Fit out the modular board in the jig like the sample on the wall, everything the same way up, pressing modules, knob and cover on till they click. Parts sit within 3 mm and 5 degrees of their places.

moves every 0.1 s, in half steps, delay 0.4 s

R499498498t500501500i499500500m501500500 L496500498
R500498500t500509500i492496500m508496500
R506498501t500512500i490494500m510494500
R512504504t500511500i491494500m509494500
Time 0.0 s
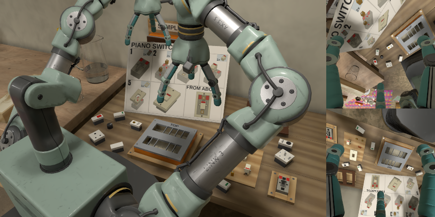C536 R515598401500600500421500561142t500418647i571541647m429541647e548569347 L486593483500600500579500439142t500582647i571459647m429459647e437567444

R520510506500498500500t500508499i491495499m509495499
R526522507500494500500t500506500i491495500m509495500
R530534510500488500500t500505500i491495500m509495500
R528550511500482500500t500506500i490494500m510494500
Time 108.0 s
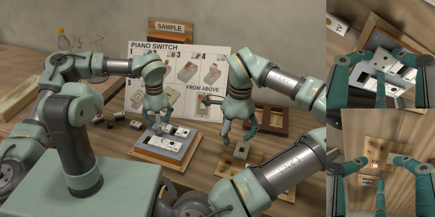C536 R550644407500600500569500572056t500464646i531518647m469518646e593592352 L491663445504600499581497559043t500533646i521488644m473485646e418600440

Lt500503500i504498500m497498500
Lt500509500i512493501m491494500
Lt500507501i513492502m490493501
Lt500505500i514491502m489493501
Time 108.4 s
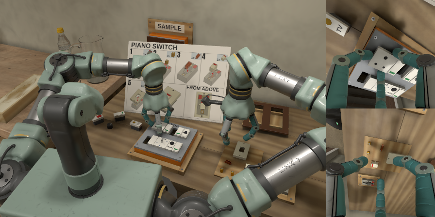C536 R550644407500600500569500572056t500464646i531518647m469518646e593592352 L490663445504600499581497559047t500535647i523487645m471484646e418600440

Li513492502m496498500
Li512493502m501500500
Li507496501
Li499501500m503501500
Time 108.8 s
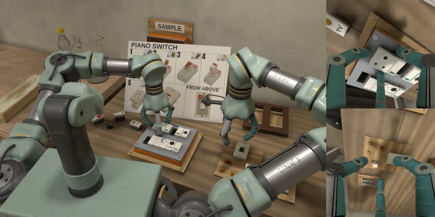C536 R550644407500600500569500572056t500464646i531518647m469518646e593592352 L491663445504600499581497559067t500543647i532482645m461478647e418600440

Li496502499m503501500
Li495502500m503502500
Lm504502500
Li498501500
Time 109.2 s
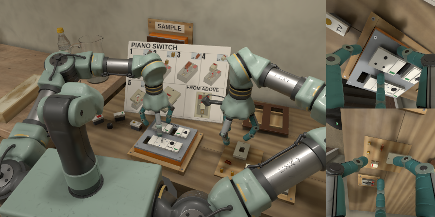C536 R550644407500600500569500572056t500464646i531518647m469518646e593592352 L491663445504600499581498559076t500544646i542476647m460477646e418600440

L497488499t500492500i494504500m507504500
L499470498t500488500i490506500m510506500
L503462498501500502500t500488500i490506500m510506500
L505468497501500506500t500488500i489506500m510506500
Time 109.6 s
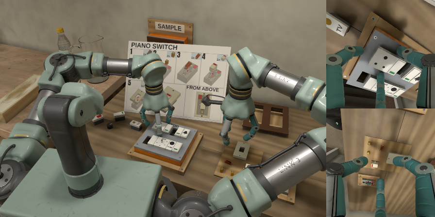C536 R550644407500600500569500572056t500464646i531518647m469518646e593592352 L491663445504600499581498559072t500544646i538478647m462478646e418600440

L504484495503500508500t500488500i489506500m510506500
Lt500488500i489506500m510506500
L499498498t500499500i498502500m503501500
Lt500493497i490506496m510506496
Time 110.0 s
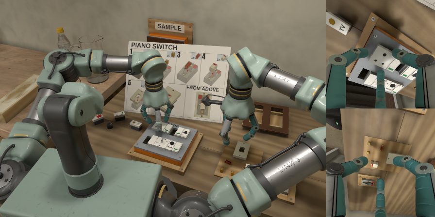C536 R550644407500600500569500572056t500464646i531518647m469518646e593592352 L491658445503600499581498559047t500530646i528484647m472484647e419597438

L497500499t500497500i497502500m503502500
Lt500493498i491505497m508505497
Lt500487494i483510490m517509491
L499500498t500501501i501500501m500500501
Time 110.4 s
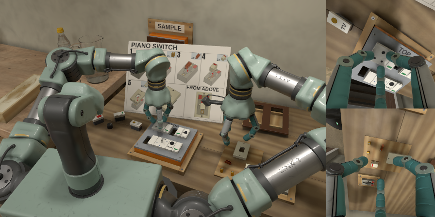C536 R550644407500600500569500572056t500464646i531518647m469518646e593592352 L491658445500600500581500559028t500522646i519489646m481489646e421596438

L497500499t500497499i496502498m504502498
Lt500508504i508495505m492495505
L496500498t500504502i506496503
hold
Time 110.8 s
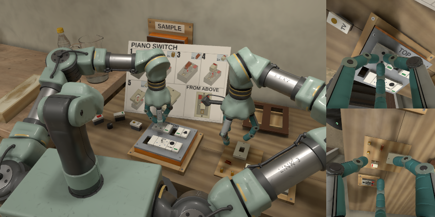C536 R550644407500600500569500572056t500464646i531518647m469518646e593592352 L492658445500600500581500559002t500511642i507497641m493496641e421596438

L498502497
L499508498
L497516499
L497520499
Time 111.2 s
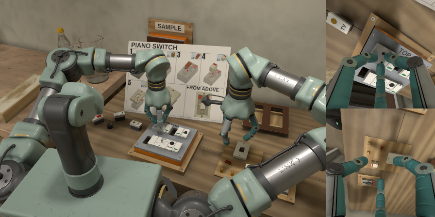C536 R550644407500600500569500572056t500464646i531518647m469518646e593592352 L491659445500600500581500559018t500518646i515492646m486492646e421596438

L496520498
L496528498m499500501
L496534498m500500501
L497542499t500495498i493504497m506504497
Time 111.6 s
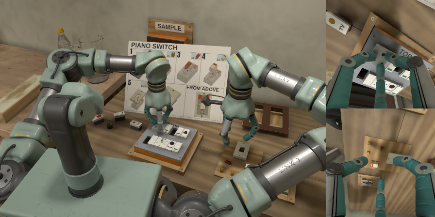C536 R550644407500600500569500572056t500464646i531518647m469518646e593592352 L492660445501600500581499559019t500518646i516491646m485491646e421597438

L497544499t500489495i487508493m513508493
Lt500483492i480512488m520512488
L492538495t500482491i480513486m520512486
L486534490494500506500
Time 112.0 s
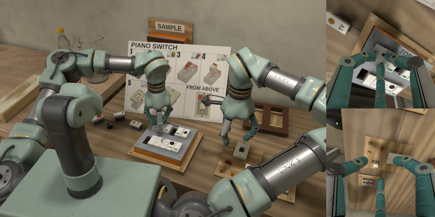C536 R550644407501600500569500572056t500464646i531518647m469518646e593592352 L492661445501600501580498559019t500518646i515491645m485491645e421598439

Lt500489496i486506491m514506491
Lt500490497i487505492m513505492
L485530491t500491497i488504493m512505493
L486520490t500499501i496500498m503500498
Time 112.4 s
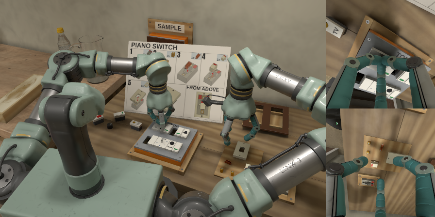C536 R550644407500600500570500572056t500464646i531518647m469518646e593592352 L493662446503600502581496559000t500509640i506499640m495499640e421599439

L486504492t500514505i512491504m487491504
L482476494t500525506i524484506m476484506
L474450504496502505500t500526506i524485506m476484506
L452440530498508501500t500525504i522486504m478486504
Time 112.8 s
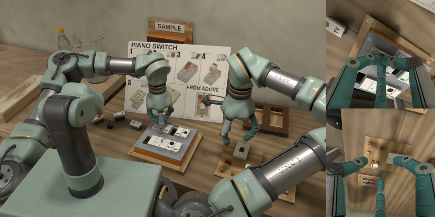C536 R550644407500600500569500572056t500464646i531518647m469518646e592592352 L493662446503600502581497559000t500510640i506499640m495499640e421599439

L425444554500516500500t500509501i509494501m490494501
L397466573500522500500t500501500i503498500m497498500
L382484583500526500500t500496500m501501500
L375498587500528500500i499501500
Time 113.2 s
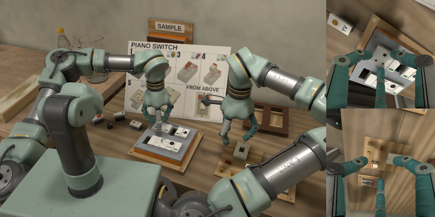C536 R550644407500600500569500572056t500464646i531518647m469518646e592592352 L489656446500600500581500558052t500536647i529484646m471483646e419595437

L378510588500530500500
L386522583500528500500
L399536572501526502500
L422552553501520502500
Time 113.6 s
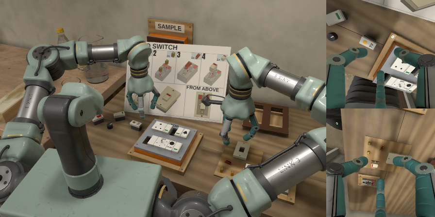C536 R550644407500600500569500572056t500464646i531518647m469518646e592592352 L474652458500600500588500548058t500537647i532481646m468482646e408593437

L447560536501514502500
L471554518
L487540506
L496520500
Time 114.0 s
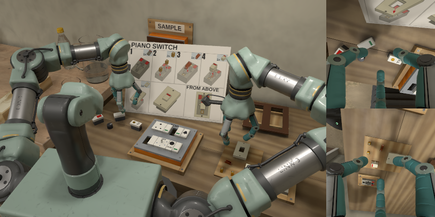C536 R550644407500600500569500572056t500464646i531518647m469518646e593593352 L456657471500600499594500534056t500536647i531482646m469482646e395595438

hold
L499500498
hold
hold
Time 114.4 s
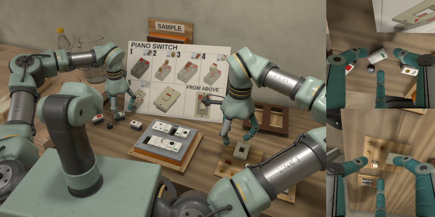C536 R550644407500600500570500572056t500464646i531518647m469518646e593592352 L451666475500600500596500530056t500536647i531482646m469482646e390601439

hold
hold
L501498497
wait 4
L498508497t500491500i493504500m507504500
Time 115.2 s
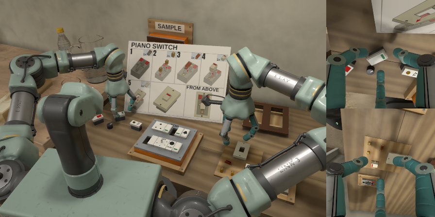C536 R550644407500600500569500572056t500464646i531518647m469518646e593592352 L451666475500600500595500530056t500536647i531482646m469482646e390601439

L498518497t500488500i490506500m510506500
L498524497t500488500i490506500m510506500
L496522498t500489500i490506500m510506500
Lt500495500i496502500m504502500
L498506497500498500500t500496500i496502500m505502500
Lt500496498i496502498m504502498
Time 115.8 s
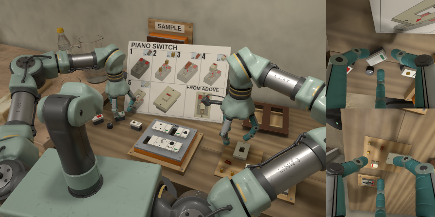C536 R550644407500600500569500572056t500464646i531518647m469518646e593592352 L451668475500600500595500530040t500527647i525486647m475486647e390603440

Lt500491496i489506495m511506495
L499498498t500487494i483510491m516510491
Lt500487494i483510491m517510491
hold
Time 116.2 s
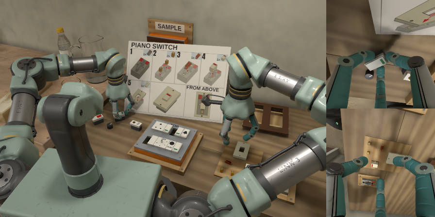C536 R550644407500600500569500572056t500464646i531518647m469518646e593592352 L451670475500600500595500530026t500520647i519489647m482489647e390604440

hold
L499484498
L500466496502504499500m516508492
L503444489502518499500
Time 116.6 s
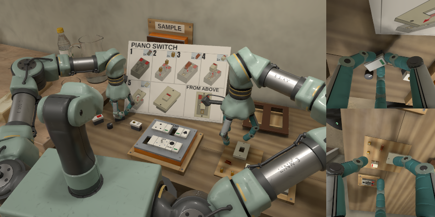C536 R550644407500600500569500572056t500464646i531518647m469518646e593592352 L451671475500600500595500531020t500517645i517491646m484491646e390604440

L509430480502536499500
L517426466503562498500
L524432452503584498500
L531442440506598499500
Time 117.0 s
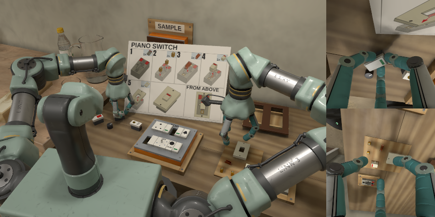C536 R550644407500600500569500572056t500464646i531518647m469518646e593592352 L451669475500600500595500530020t500517645i517491646m484491646e390603440

L536452433507604500500
L541462425507606500500
L541470422508606502500
L543478421508606502500
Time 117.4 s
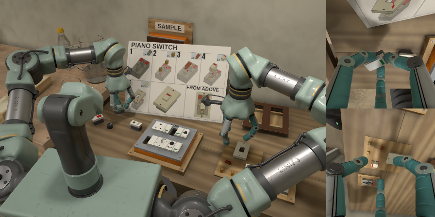C536 R550644407500600500569500572056t500464646i531518647m469518646e593592352 L454658470501600501600499502020t500517645i517491646m484491646e390596437

L543482421509604504500
L544486419508604505500t500489495i483508491m516508491
L544488419508604505500
L544492419509606506500
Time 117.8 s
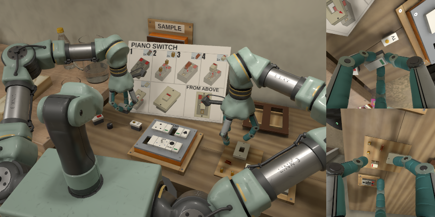C536 R550644407500600500569500572056t500464646i531518647m469518646e593592352 L461651457502600505579501439020t500517645i517491646m484491646e392589434

L542496420510604505500
L541498422510600505500
L539502426509590506500
L534512434506572506500
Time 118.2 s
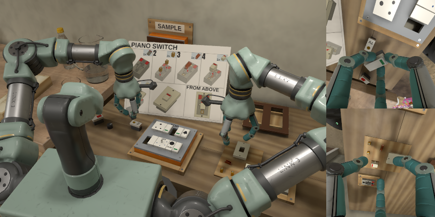C536 R550644407500600500569500572056t500464646i531518647m469518646e593592352 L468649446504600508538506408020t500517645i517491646m484491646e396586433

L529524444506552506500
L519532462504530502500
L510530478
L502520492499506498500
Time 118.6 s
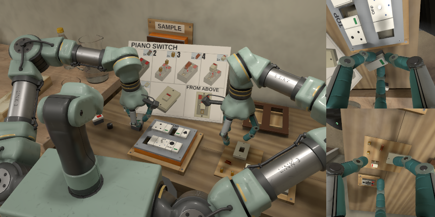C536 R550644407500600500569500572056t500464646i531518647m469518646e593592352 L476649432506599512475513404020t500517645i517491646m484491646e404582432

hold
hold
hold
Li483507491m517507491
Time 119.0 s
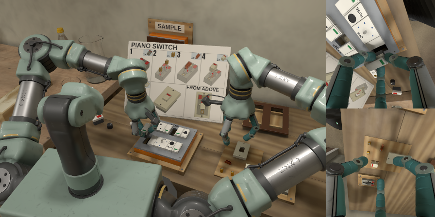C536 R550644407500600500569500572056t500464646i531518647m469518646e593592352 L480653426506599513458514410020t500517645i517491646m484491646e408584433

hold
L496502498
L493508497503498501500
L493514497
L495514496
L498514497
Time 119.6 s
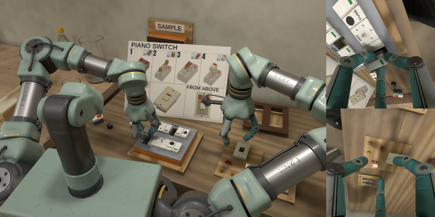C536 R550644407500600500569500572056t500464646i531518647m469518646e593592352 L480655426507599512457514411020t500516645i517490646m484491646e408585434

L498514497
L497514495
L499512494498500501500
L499508494493500504500
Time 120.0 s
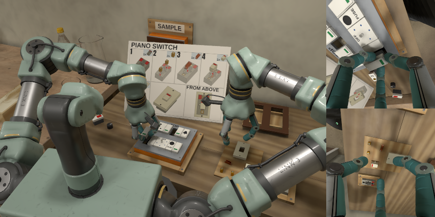C536 R550644407500600500569500572056t500464646i531518647m469518646e593592352 L479657426506599513457514411020t500516645i517490646m484491646e408585434

L500506500487500506500
L499502503485500507500
L499502506485500507500
L499498503489500505500
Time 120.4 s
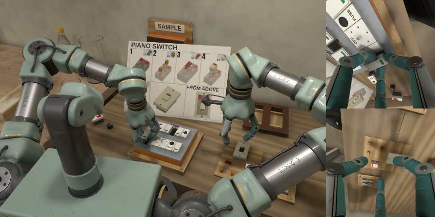C536 R550644407500600500569500572056t500464646i531518647m469518646e593592352 L479659425506599513457514411020t500516645i517490646m484491646e409587435

L498498501
hold
hold
Lt500492497i487506494m513505494
